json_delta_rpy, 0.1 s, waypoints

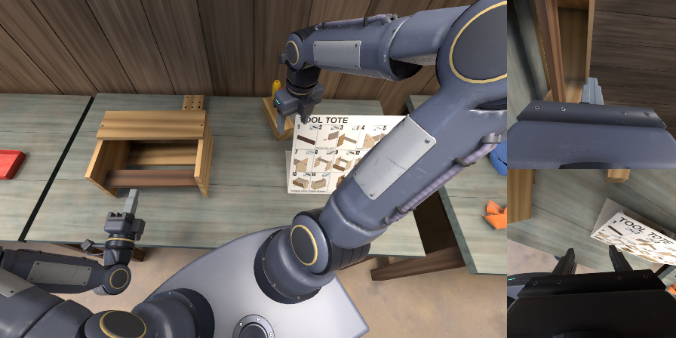R 360 -324 316, -1 0 -100, 0 -100 0, 66. L 428 146 196, 89 -46 0, 0 0 100, 0. Base. Head -27 61. Camera 29 -33 826, 44 -22 -87, -46 -89 0

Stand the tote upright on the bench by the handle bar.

{"right": {"position": {"x": 0.2, "y": 0.5, "z": 0.0}, "rotation": {"roll": -0.1, "pitch": 0.1, "yaw": 0.0}}, "left": {"position": {"x": 0.2, "y": 0.4, "z": -0.2}, "rotation": {"roll": -0.1, "pitch": 0.3, "yaw": -0.2}}, "base": {"forward": -9.0, "left": -12.1, "turn_left": 0.0}, "head": {"pan": 0.1, "tilt": 0.0}}
